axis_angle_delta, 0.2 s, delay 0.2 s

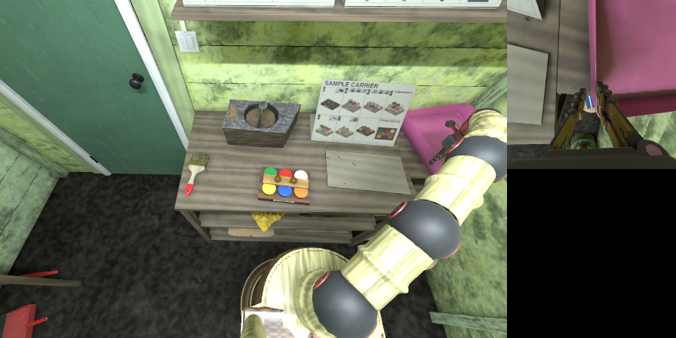R 600 -631 880, 3 -13 -99, 20 -97 14, 23. Base. Head 2 60. Camera 46 185 1720, 50 2 -86, 3 -100 0

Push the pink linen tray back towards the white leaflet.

position: 1.7 3.2 -0.1; rotation: 0.33 0.02 -0.94 4.5; gripper: 2.2
base: 0.0 0.0 0.0
